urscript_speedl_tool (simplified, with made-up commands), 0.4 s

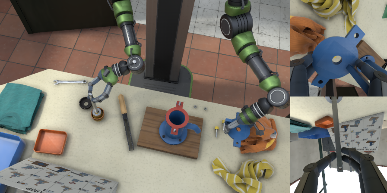R -218 1086 557, -58 26 -77, 80 0 -60, 10, tips 0 -13 146, 12 14 147, -12 14 148. L 388 1117 424, -19 98 -9, -92 -20 -32, 66, tips 0 43 143, 12 -41 145, -12 -38 144. Camera 1277, 1 89 46, 100 -1 0

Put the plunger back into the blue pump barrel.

right: speedl(in_tool([-0.011, 0.002, -0.002, 0.00, 0.00, 0.00]), a=5)
right: rq_move(255)
right: set_thumb([0.000, 0.064, -0.036])
right: set_index([0.000, -0.052, -0.024])
right: set_middle([0.000, -0.053, -0.027])
left: speedl(in_tool([0.000, 0.000, 0.000, 0.00, 0.00, 0.00]), a=5)
left: rq_move(152)
left: set_thumb([0.000, 0.000, 0.000])
left: set_index([0.000, 0.000, 0.000])
left: set_middle([0.000, 0.000, 0.000])
